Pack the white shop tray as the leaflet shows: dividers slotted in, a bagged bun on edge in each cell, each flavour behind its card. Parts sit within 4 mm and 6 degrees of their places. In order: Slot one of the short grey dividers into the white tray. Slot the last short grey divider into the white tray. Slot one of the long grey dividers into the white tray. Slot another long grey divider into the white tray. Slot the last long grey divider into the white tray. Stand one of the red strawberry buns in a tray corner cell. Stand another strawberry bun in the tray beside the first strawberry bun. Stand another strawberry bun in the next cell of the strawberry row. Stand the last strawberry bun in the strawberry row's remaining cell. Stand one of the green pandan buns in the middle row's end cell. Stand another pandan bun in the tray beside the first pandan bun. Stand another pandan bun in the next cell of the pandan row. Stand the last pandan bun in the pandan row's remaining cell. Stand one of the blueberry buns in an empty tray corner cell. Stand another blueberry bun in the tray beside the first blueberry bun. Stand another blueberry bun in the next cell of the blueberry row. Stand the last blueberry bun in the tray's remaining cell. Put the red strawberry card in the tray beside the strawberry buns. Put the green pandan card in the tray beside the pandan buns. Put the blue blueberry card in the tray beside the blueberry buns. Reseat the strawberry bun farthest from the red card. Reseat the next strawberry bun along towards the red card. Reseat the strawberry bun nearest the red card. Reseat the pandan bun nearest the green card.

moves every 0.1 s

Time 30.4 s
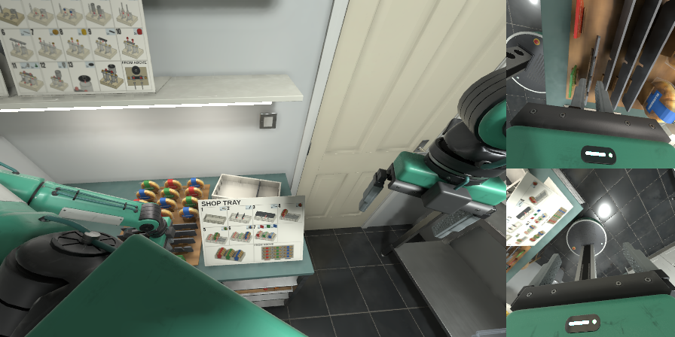C543 R567573292501600500589499454110e644534242 L415682329500600500495500600017e355557307 E526543

L501528500501500501496
L500525498
L500519498
L501510499
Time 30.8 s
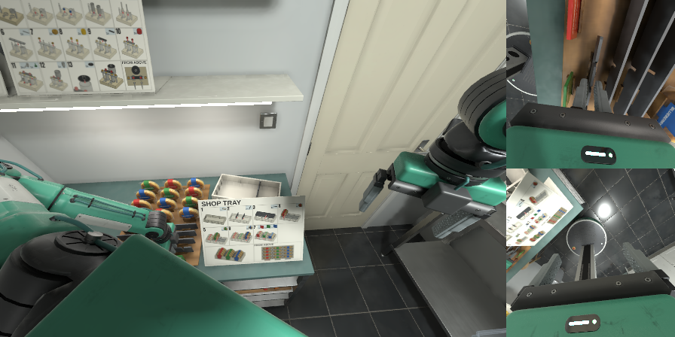C543 R567573292501600500589499454110e645534242 L415693329500600501495499600013e357565311 E526543

hold
hold
L501498498500500500487
hold
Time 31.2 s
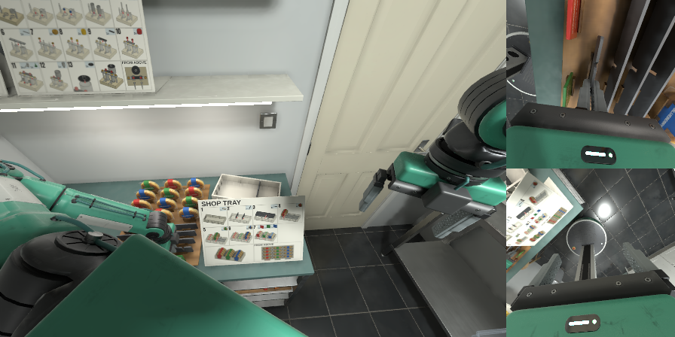C543 R567573292501600500589499454110e644534242 L415693329500600501495499600003e358566311 E526543

L500499499
L500499499
L500497499
L501489499
L501479499
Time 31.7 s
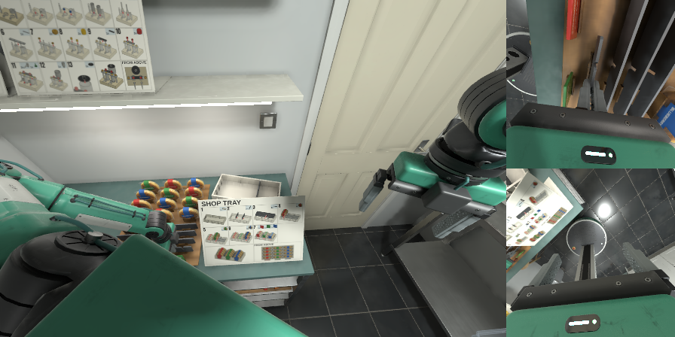C543 R567573292501600500589499454110e645534242 L415691329500600501495499600003e357565310 E526543

L501469505500498500500
L503464512500495500500
L506464524500491500500
L508467535500488500500
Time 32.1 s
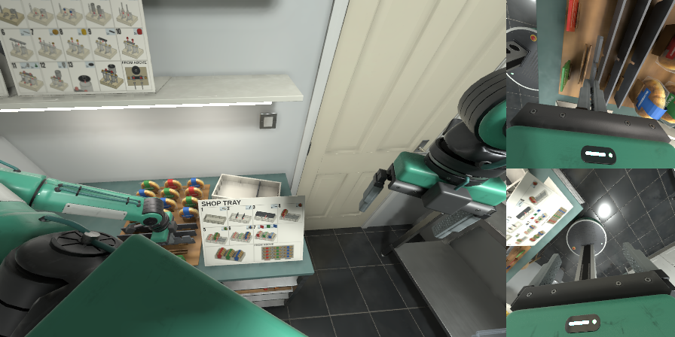C543 R567573292501600500589499454110e645534242 L416677335500600501488499599003e355557307 E526543

L509472542500486500500
L509477545500484500500
L510480546500484500500
L511484545501484500500
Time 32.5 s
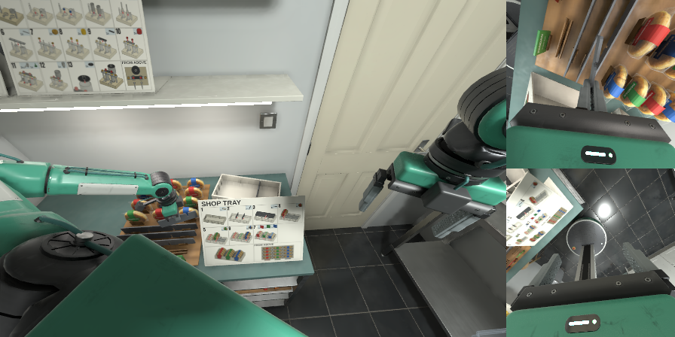C543 R567573292501600500589499454110e644534242 L421666354500600500465500594003e356560309 E526543

L517487544501483500500
L523490543501483500500
L529494541500483500500e522524531
L534497538500483500500e526526532
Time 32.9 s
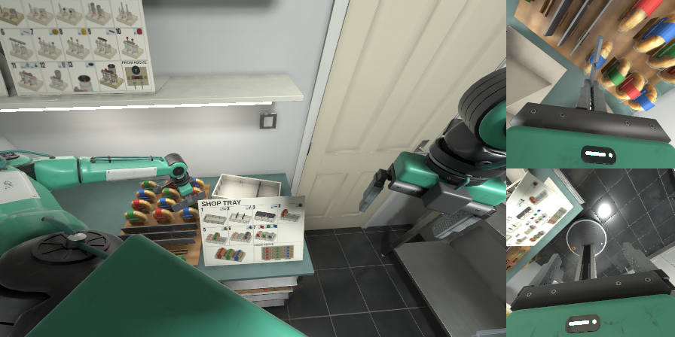C543 R567573292501600500589499454110e645534242 L431663373500600500442500582003e364570320 E526543

L538498537501483500500e530526533
L539501533501482501500
L540499532501482500500
L541501530501483500500
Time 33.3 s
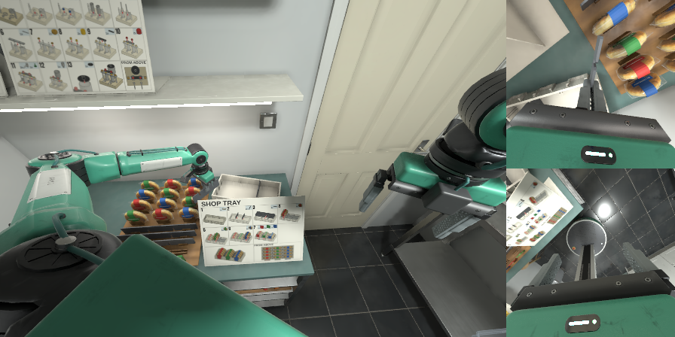C543 R567573291501600500589499454110e644534242 L448662388500600500423500563003e377580333 E526543

L542502530501483500500
L542503529501483500500
L542506529500483500500
L542509528501483500500e548515524
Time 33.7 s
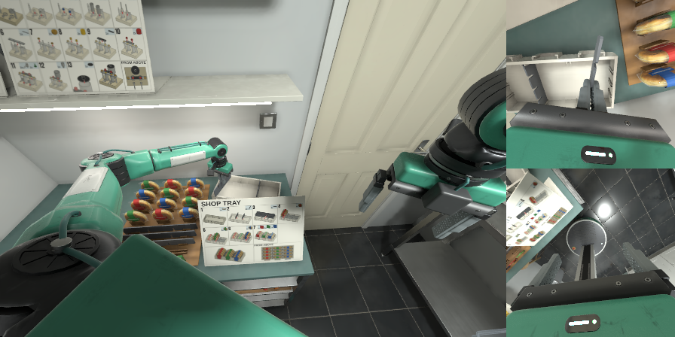C543 R566573291501600500589499454110e644534242 L466665402500600499409500541003e395589343 E526543

L537514524501485500500
L531518520501487500500
L519520512501492500500
L509518505501496500500
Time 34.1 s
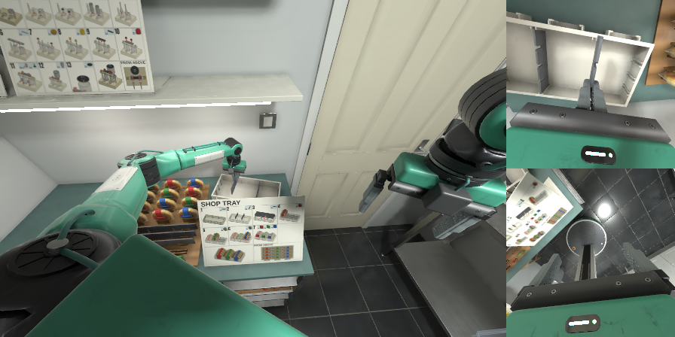C543 R566574291501600500589499454110e644534241 L479672410500600499403500523003e411595349 E526543

L502511501
hold
hold
hold
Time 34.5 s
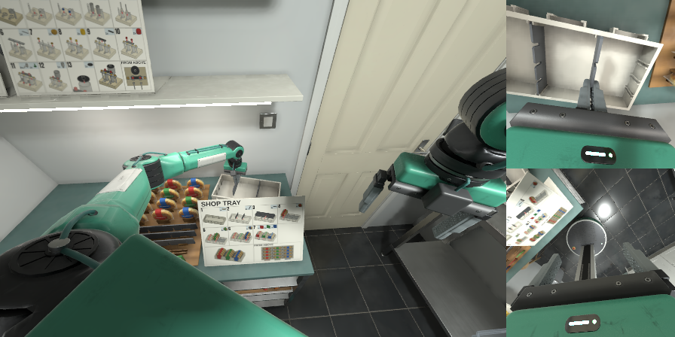C543 R566573291501600500589499454110e644534242 L480675411500600500402500522003e414597349 E526543

L500504499
L499508499
L499510499501500500500
L499510499
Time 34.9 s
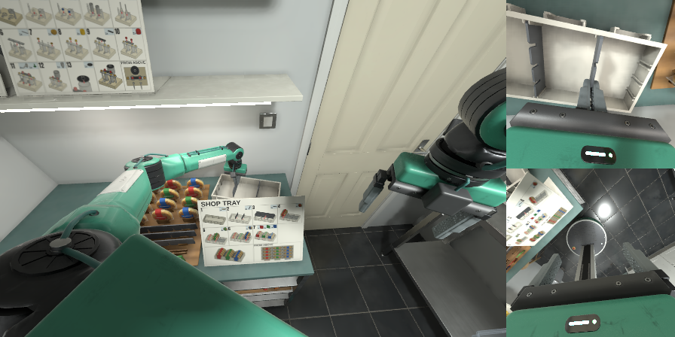C543 R566574291501600500589499454110e644534242 L480679411500600500402500522003e414598349 E526543

L500512498
L500514498
L500516499
L500517499
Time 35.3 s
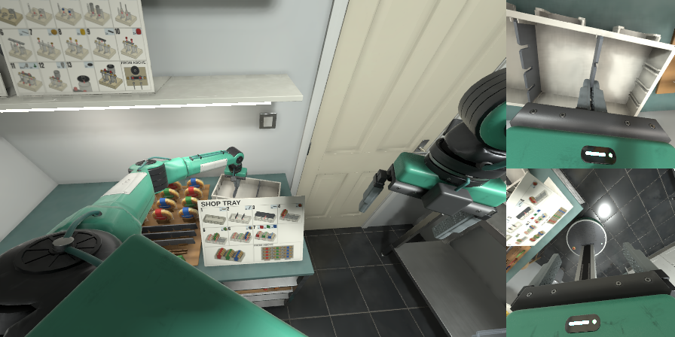C543 R566574291501600500589499454110e644534242 L480685411500600501402500522003e416601348 E526543

L500517499
L500515499
L500508498
L500502498
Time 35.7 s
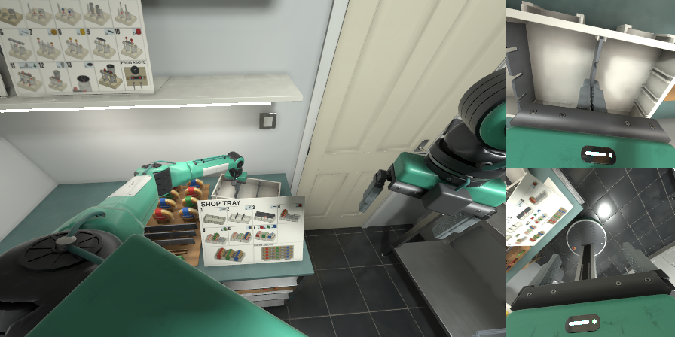C543 R566574291501600500589499454110e644534242 L480692411500600500402500522003e419604347 E526543

hold
hold
L499500499500500500513
hold
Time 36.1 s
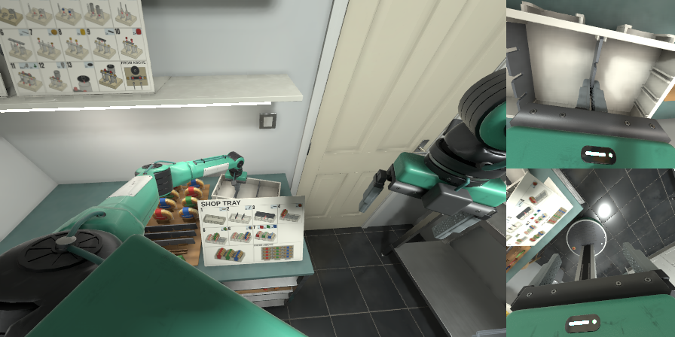C543 R566574291501600500589499454110e644534242 L480692411500600500402500522015e419604347 E526543

hold
hold
L500496499
L500487498e498493503
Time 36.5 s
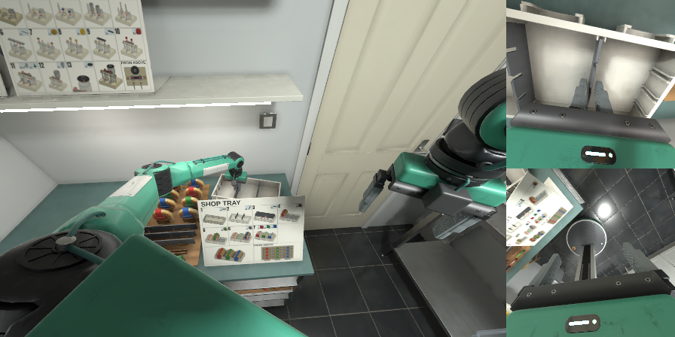C543 R566573291501600500589499454110e644534242 L480691411500600500402500522016e419604347 E526543

L499477498501501500500e493488504
L494470495501503500500
L487467490500505500500
L475468483499510499500
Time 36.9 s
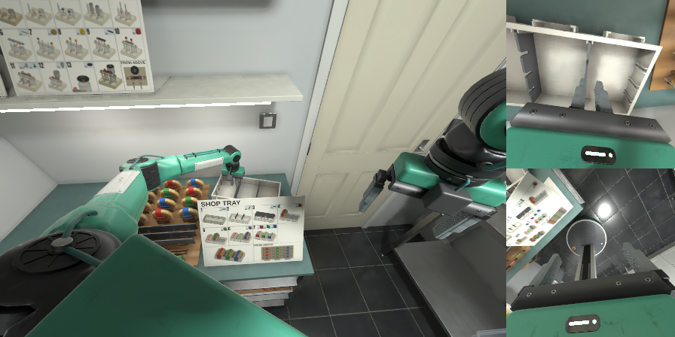C543 R566574291500600500589499454110e644534242 L476678408500600501404500528016e411598347 E526543

L465472477499515499500
L458478473500517500500
L456483470500518500500
L456487469499519500500
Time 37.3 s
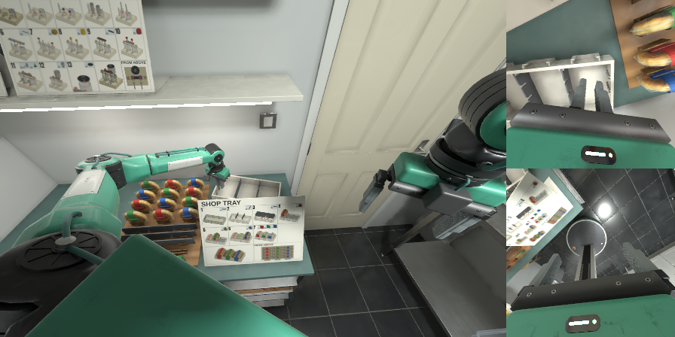C543 R566573291501600500589499454110e644534242 L458670397501600501415500552016e390590340 E526543

L456490469499519500504e461476477
L456492469500519500500
L456493469500519500503
L456494468499518500500
